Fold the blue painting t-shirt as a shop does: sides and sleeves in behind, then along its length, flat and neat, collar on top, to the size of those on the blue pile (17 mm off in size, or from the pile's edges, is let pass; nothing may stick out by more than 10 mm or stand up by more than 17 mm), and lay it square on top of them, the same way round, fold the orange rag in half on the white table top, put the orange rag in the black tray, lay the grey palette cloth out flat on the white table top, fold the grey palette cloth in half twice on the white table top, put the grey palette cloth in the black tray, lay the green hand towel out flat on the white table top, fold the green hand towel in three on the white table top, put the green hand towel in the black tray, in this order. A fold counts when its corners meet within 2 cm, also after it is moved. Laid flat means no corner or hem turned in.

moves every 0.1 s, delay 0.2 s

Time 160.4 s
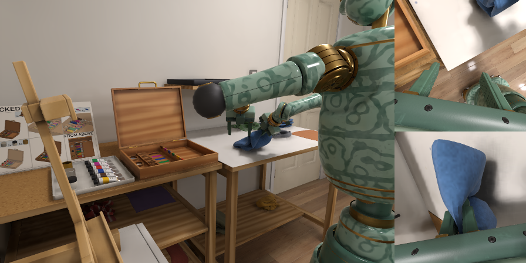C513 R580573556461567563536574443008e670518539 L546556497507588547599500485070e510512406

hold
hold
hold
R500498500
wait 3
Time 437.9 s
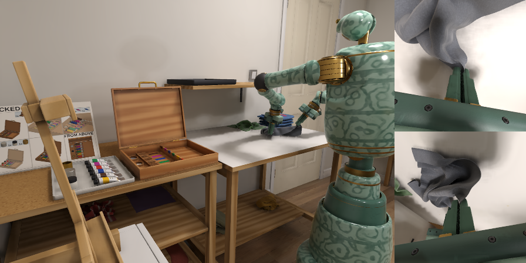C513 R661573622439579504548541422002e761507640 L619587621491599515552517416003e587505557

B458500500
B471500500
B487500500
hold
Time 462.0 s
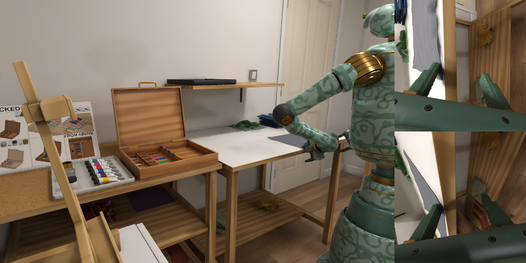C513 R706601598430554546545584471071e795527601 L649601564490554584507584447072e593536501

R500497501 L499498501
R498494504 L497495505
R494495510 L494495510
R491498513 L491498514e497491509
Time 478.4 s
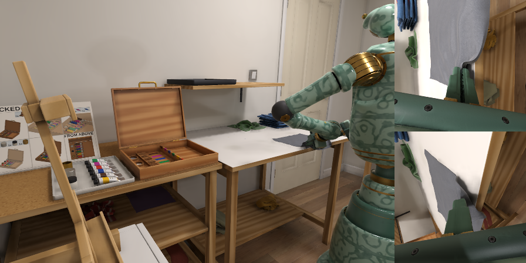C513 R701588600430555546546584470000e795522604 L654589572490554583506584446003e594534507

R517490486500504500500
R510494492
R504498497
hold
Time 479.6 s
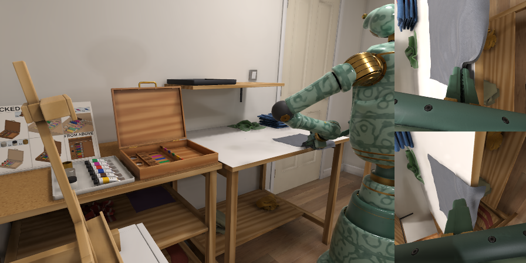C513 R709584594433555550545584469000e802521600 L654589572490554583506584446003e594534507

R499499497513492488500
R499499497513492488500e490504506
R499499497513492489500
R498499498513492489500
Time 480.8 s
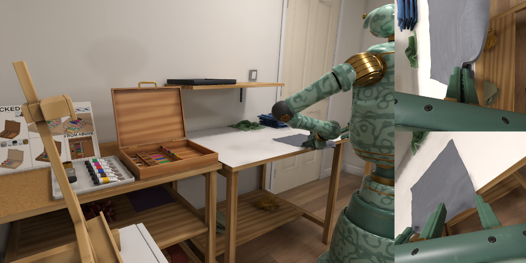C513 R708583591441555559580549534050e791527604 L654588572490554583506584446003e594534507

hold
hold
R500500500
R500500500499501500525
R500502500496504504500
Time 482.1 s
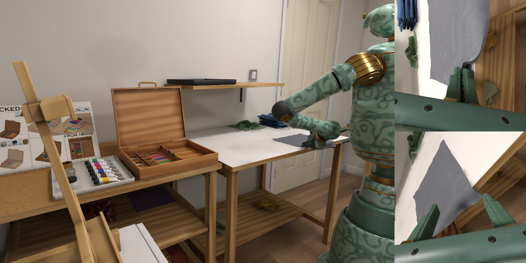C513 R707587591441555559575564516075e792530601 L654589572490554583506584446003e594534507

R500505500489509511500
R501505499490509511500
R501505500490509511500
R500506500489509511500
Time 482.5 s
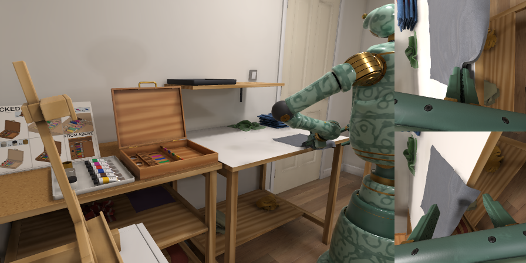C513 R707589591441555559565576494075e793531600 L654589572490554583506584446003e594534507

R500505500489509510500
R500505500490509510500
R500505500491509510500
R498507502494506506500
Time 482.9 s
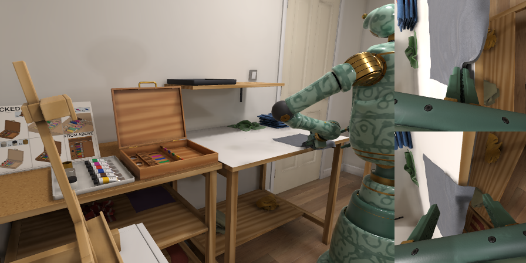C513 R708591591440555558550583474075e795532598 L654589572490554583506584446003e594534507

R496508504
R494508506e493502504
R494508505e492501505
R495508505
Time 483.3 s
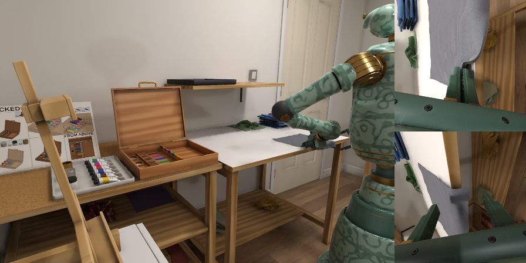C513 R707595592440555559539584462075e795534596 L654589572490554583506584446003e594534507

R495508505
R493505506
R492502508
R492500508
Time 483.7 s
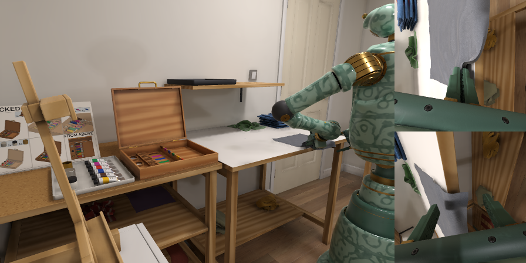C513 R704598594440555559539584462075e791535598 L654589572490554583506584446003e594534507

R492499508
R492499509
R492500508
R495497504
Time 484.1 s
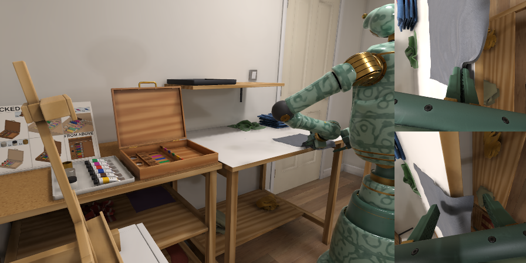C513 R701599598440555559540584462075e789536599 L654589572490554583506584446003e594534507

R499493501
hold
hold
hold
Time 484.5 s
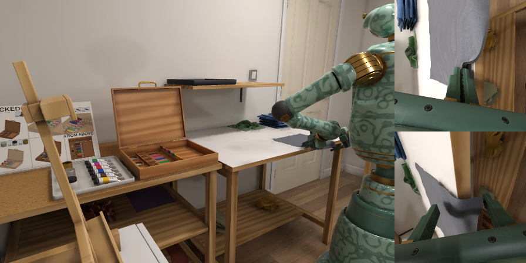C513 R698598600440555558540584462075e788535600 L654589572490554583506584446003e594534507

R500497499
R501495498
R502494497
R502494497
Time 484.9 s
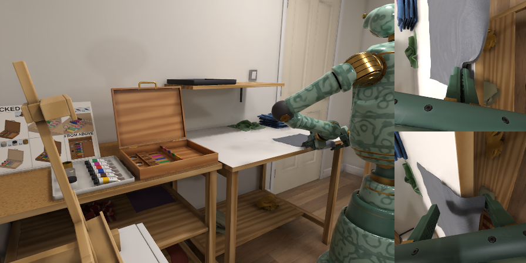C513 R699596600440555559540584462075e788535600 L654589572490554583506584446003e594534507

R502495496
R502495496
R502495497
R502494497
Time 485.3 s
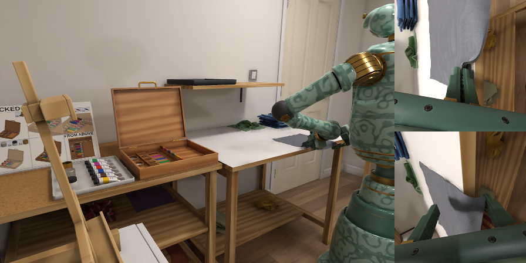C513 R699594598440555558540584462075e789534600 L654589572490554583506584446003e594534507

R502494497
R501494497e501497503
R501494498
R501493499
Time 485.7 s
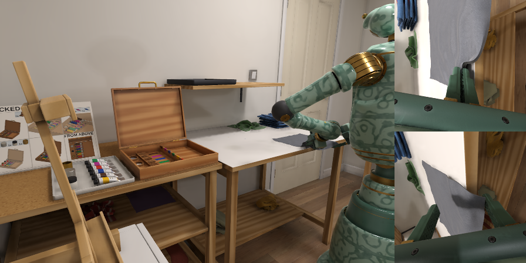C513 R700592597440555558540584462075e791534599 L654589572490554583506584446003e594534507

R500493499
R500493500500500501500
R500494500
R500494500
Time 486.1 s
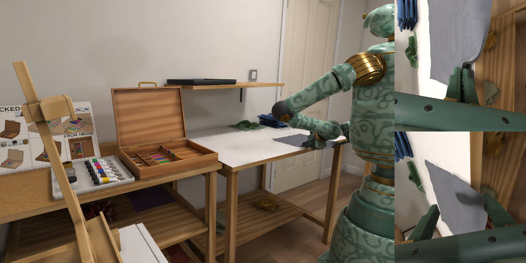C513 R700589597440555558540584462075e791533600 L654589572490554583506584446003e594534507

R499493501
R499493501
R499494502
R499494502
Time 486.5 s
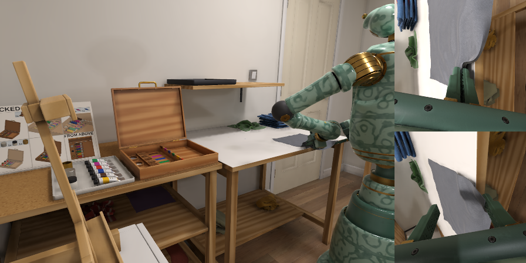C513 R700586597440554558539584462075e792532600 L654589572490554583506584446003e594534507

R499494502
R499494502
R499496501
hold
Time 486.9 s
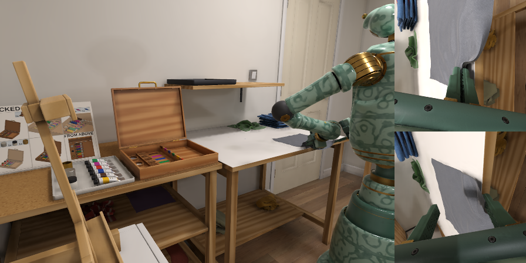C513 R700584598440554558539584462075e792531601 L654589572490554583506584446003e594534507

hold
R500500499500500500495
R501501499
R501502499500500500495
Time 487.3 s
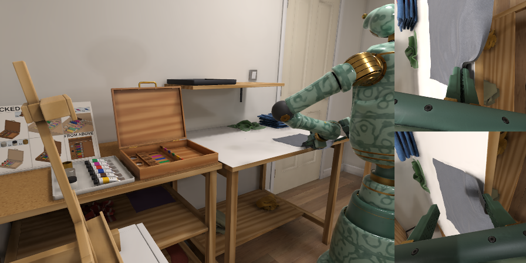C513 R700583598440554558539584462074e792530601 L654589572490554583506584446003e594534507

R501502499
R501502499500500500495
R501502499
R501502499500500500495
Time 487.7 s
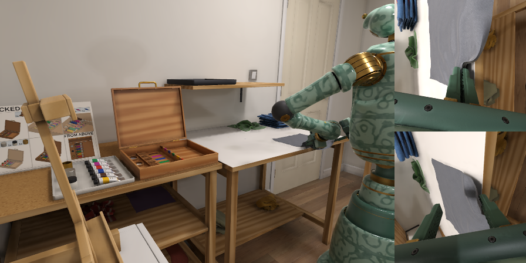C513 R700584598440554558539584462060e792531601 L654589572490554583506584446003e594534507

R502502498
R502502498500500500495
R501502499
R501502499500500500495
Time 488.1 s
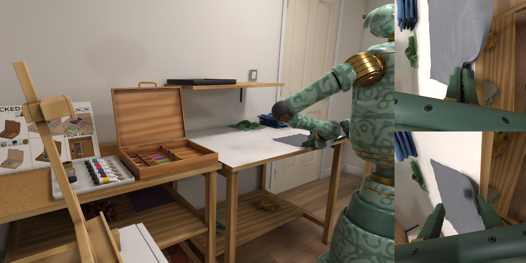C513 R700585597440554558539584462050e792531601 L654589572490554583506584446003e594534507

R501502499
R501502499500500500495
R501502498
R501501498500500500495
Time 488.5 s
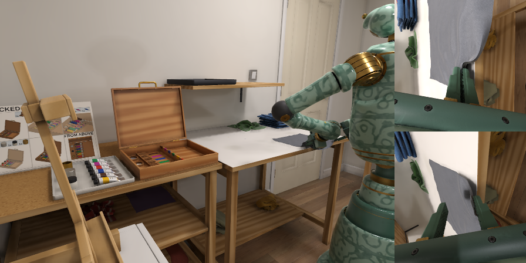C513 R701586597440554558539584462040e792531600 L654589572490554583506584446003e594534507

R501501499
R501502499500500500495
R501502499
R501501499500500500495
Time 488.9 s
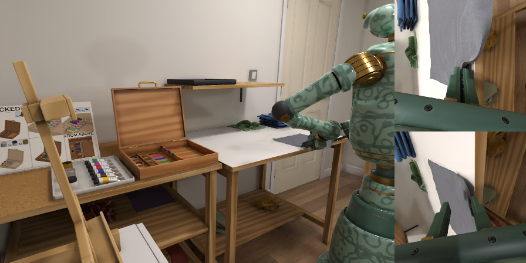C513 R701587597440554558539584462030e793532600 L654589572490554583506584446003e594534507

hold
R500499500500500500495
R500499500
R500499500500500500495
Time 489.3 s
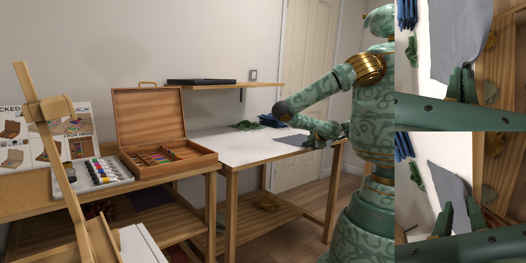C513 R702588596440554558539584462020e793532600 L654589572490554583506584446003e594534507

hold
R500500500500500500495
hold
R500500499500500500497
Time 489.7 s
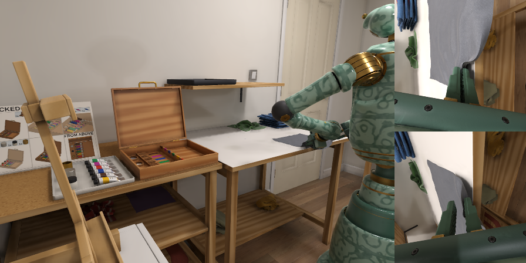C513 R702587596440555558539584462010e793532600 L654589572490554583506584446003e594534507

hold
R500499500500500500497
hold
hold
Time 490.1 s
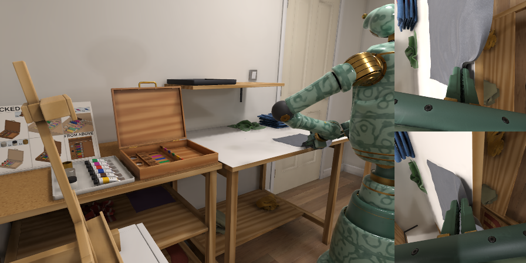C513 R701588596440555558539584462002e793532600 L654589572490554583506584446003e594534507

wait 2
R499496503497500498505 L498495501497500498500
R498492507494500496500e499487510 L496491502494500496500
R498490508493500495500 L495489503492500496500
R498491508493500495500 L495490503492500496500
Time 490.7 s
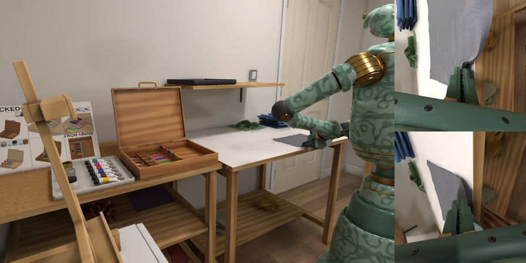C513 R701587597440556558540583461002e793531600 L653588572491556582507583445003e593533507

R498491508492500496500 L495489503492499495500
R498490508492500496500 L495489503492499495500
R498490508492500495500 L495489503492500495500e492478505
R498490508492500495500 L495490503493500496500e491478505
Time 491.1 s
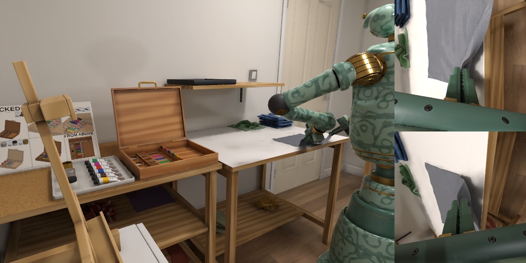C513 R700583601444566551545575452002e792525604 L651583573494565576513575436003e590526508

R497491508492500495500 L494491504492500495500
R496492509491500494500 L494492506490500494500
R496492510490500494500 L494492507490500494500
R496492510490500494500 L494492507490500494500
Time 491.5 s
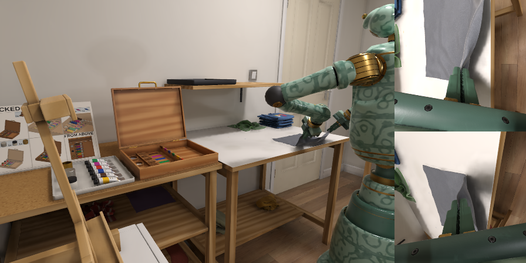C513 R699579604450575542551565444002e792519608 L649579574500574568518567428003e586517510

R496491510490501494500 L493492507490500494500
R496491509490500494500 L494491507490500494500
R495491509489500494500 L494491507490500494500
R496492508490500494500 L495492506490500494500
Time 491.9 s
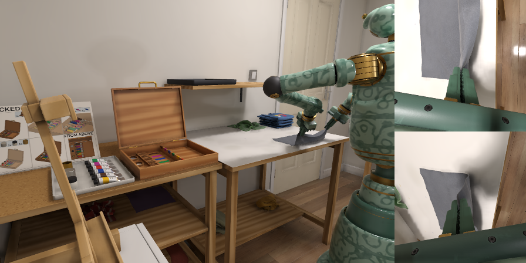C513 R698576608457585531556552435002e789512612 L646576578507583556524553419003e584507512

R498495505494500496500 L496495504
L499497501498500499500
L500499499
hold
